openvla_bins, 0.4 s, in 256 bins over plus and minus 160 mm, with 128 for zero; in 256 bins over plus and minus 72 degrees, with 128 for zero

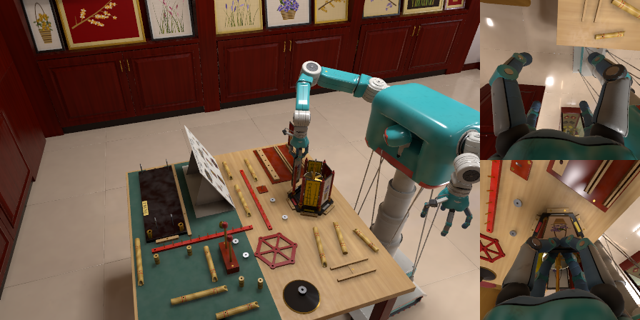R 277 -13 1644, 3 80 60, 100 -4 1, 5, tips 0 -9 122, 9 0 122, 0 9 122, -9 0 122. L 663 195 1125, 2 80 60, -91 -23 34, 106, tips 0 60 123, 59 0 123, 0 -60 124, -60 0 123. Base. Camera 1178, -2 -80 -59

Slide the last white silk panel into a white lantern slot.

130 135 124 128 128 128 0 128 128 128 128 128 128 128 128 128 128 128 128 128 128 128 128 128 128 215 128 128 128 128 128 128 128 128 128 128 128 128 128 128 128
